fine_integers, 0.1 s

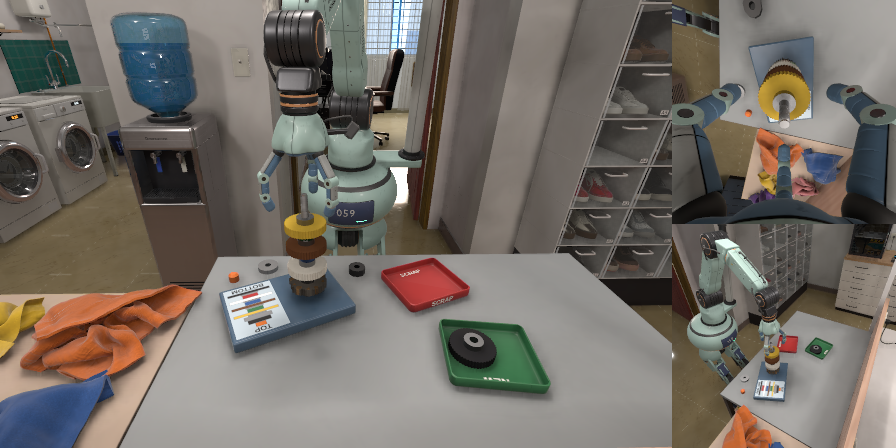R 477 -111 234, 0 0 -100, 97 -22 0, 104, tips 0 -60 147, 52 30 147, -52 30 147. Base. Camera 1043 -61 480, -89 1 -46, 1 100 0
47650,-11097,23354,-24557,-19577,-13,10391,0,-6022,14653,5179,3021,14682,-5162,2998,14663,0,0,0

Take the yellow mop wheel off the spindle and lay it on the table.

47655,-11098,21854,-24568,-19607,-57,10448,0,-6038,14651,5205,3046,14679,-5188,3023,14661,-7,-10,0
